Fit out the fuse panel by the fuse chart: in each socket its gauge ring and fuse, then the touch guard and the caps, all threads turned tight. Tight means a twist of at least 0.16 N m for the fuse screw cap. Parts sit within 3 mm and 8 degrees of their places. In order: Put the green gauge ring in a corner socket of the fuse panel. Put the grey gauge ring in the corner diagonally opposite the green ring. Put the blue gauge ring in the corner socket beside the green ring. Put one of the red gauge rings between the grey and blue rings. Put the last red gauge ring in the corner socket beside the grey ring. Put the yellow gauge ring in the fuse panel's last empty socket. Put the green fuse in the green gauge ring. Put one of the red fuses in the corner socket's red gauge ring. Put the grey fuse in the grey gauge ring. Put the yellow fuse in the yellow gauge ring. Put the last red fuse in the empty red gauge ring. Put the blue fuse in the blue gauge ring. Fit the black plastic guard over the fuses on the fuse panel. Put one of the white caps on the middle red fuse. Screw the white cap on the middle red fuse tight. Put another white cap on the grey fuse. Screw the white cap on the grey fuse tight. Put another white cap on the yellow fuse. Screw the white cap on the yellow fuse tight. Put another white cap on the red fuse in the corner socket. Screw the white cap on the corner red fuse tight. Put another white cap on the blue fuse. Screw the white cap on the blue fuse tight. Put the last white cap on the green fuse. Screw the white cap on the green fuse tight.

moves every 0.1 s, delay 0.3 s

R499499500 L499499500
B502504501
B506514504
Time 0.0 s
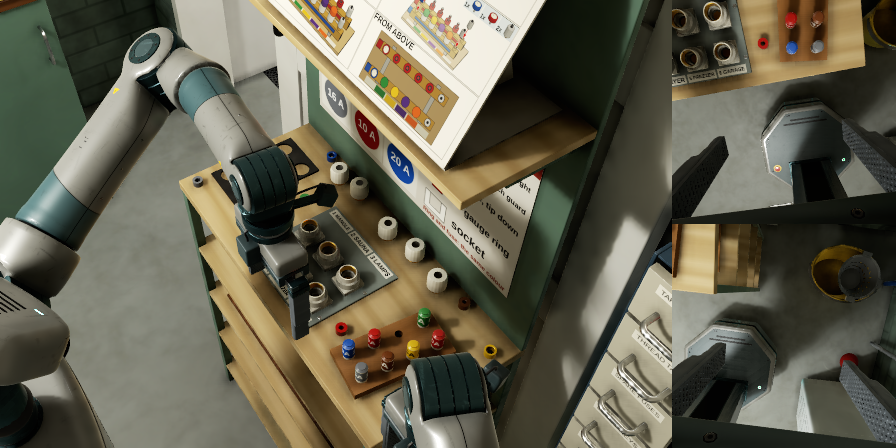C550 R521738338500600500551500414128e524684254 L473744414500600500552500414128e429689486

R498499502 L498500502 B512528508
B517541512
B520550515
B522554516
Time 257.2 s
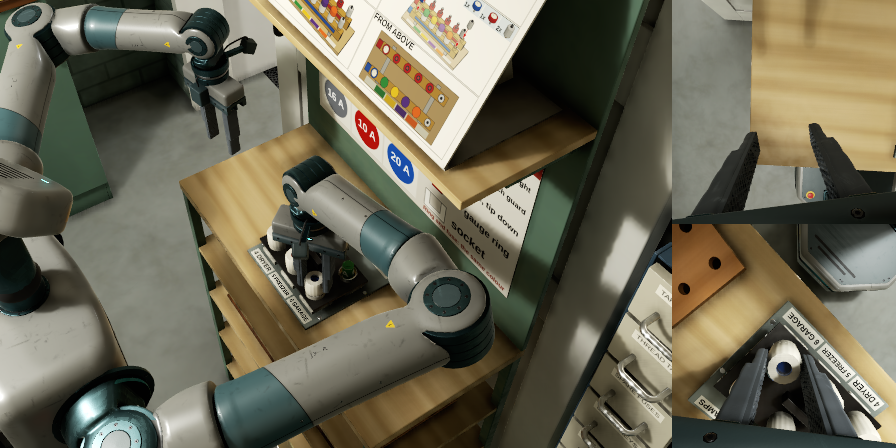C550 R485786452500600500410500544037e531706381 L439775533500600500570500429056e356720549

R499500498500552500500
R499500498500529500500
hold
hold
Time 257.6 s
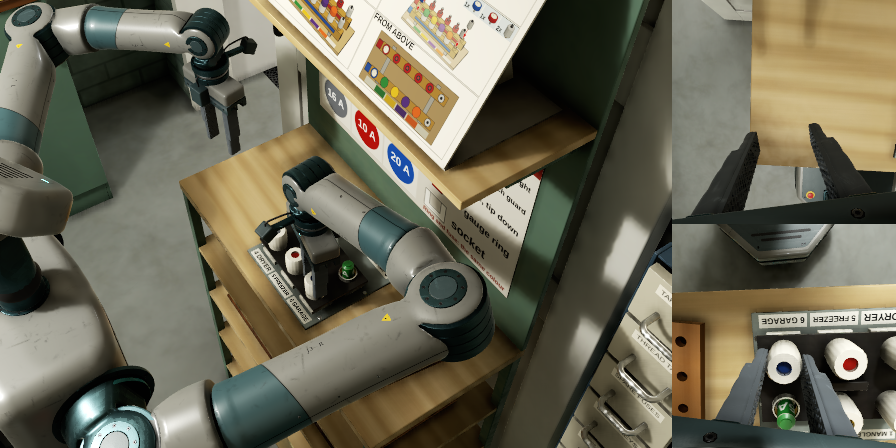C550 R486786452500600500481500598037e529701381 L439775533500600500570500429056e356720549

hold
hold
R499500498500500500510
hold
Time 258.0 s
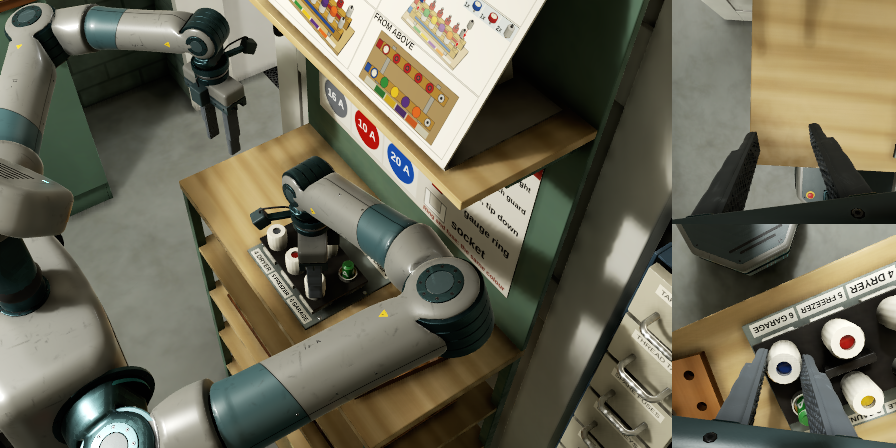C550 R486786452500600500498500600037e529700381 L439775533500600500570500429056e356720549

hold
R500499499
R500499500500491500500
R500498499500469500500
R500498499500448500500
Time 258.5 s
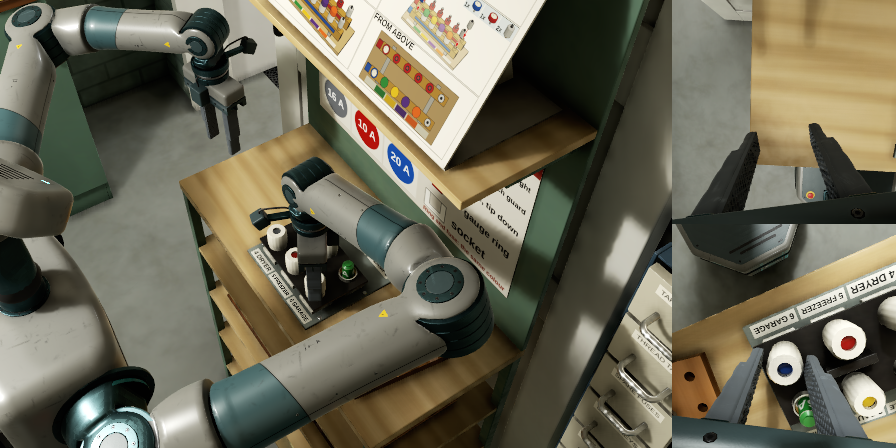C550 R485787452500600500498500600047e529700381 L439775533500600500570500429056e356720549

R500498498500436500500
R500498499500432500500e503511500
R500499499500430500500
R500499499500430500500
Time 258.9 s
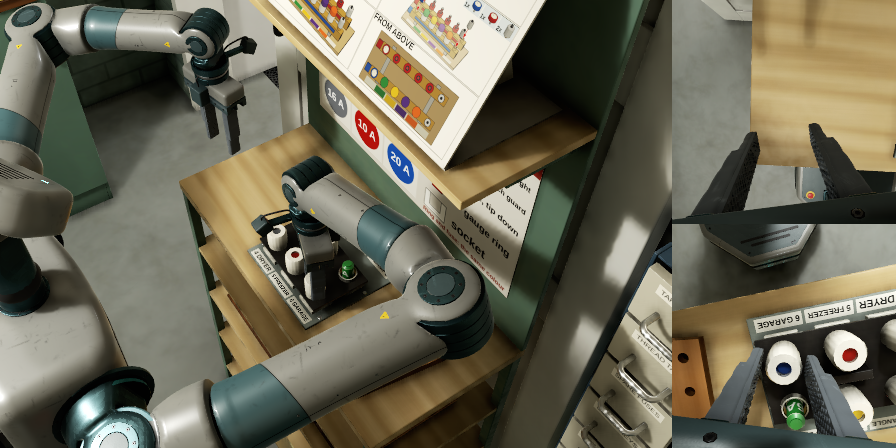C550 R485786452500600500469500595047e530702381 L439775533500600500570500429056e356720549

R500498499500430500500e503510499
R500498498500430500500
R499499499500430500500
R499499499500430500500
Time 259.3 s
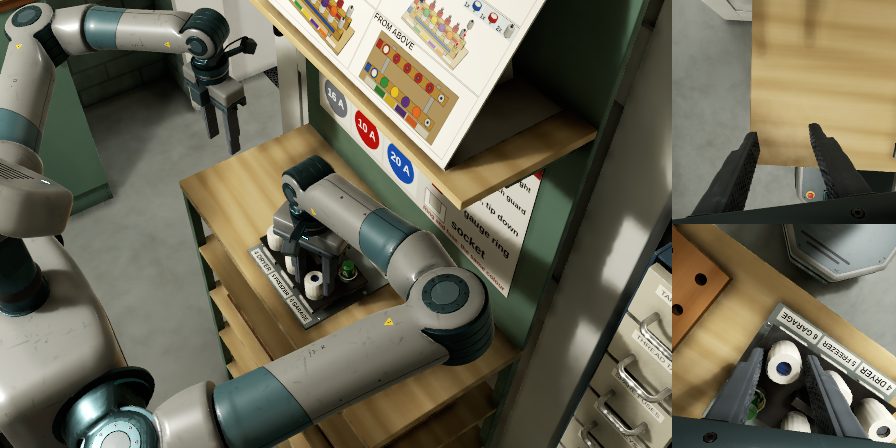C550 R485786452500600500409500542047e531706381 L439775533500600500570500429056e356720549

R500499499500430500500e502509500
R500499499500430500500
R500500498500430500500
R499500498500430500500
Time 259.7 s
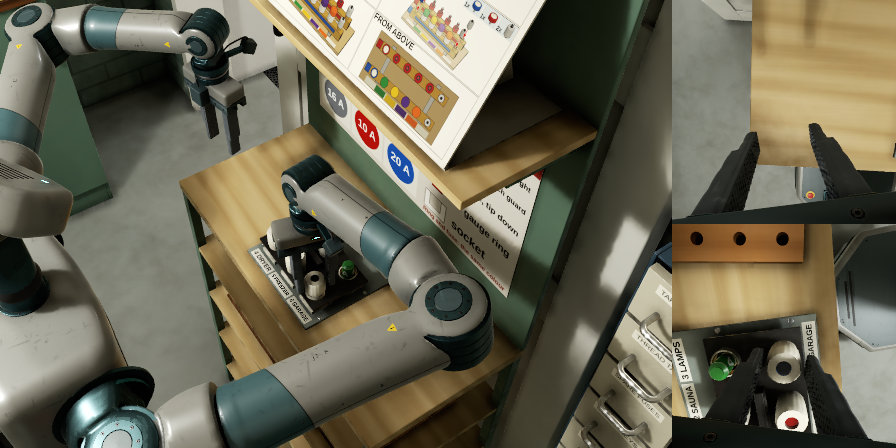C550 R485786452500600500408500462047e531709381 L439775533500600500570500429056e356720549

R499499499500430500500e502508499
R500499499500429500500
R500499499500429500500
R500499499500430500500
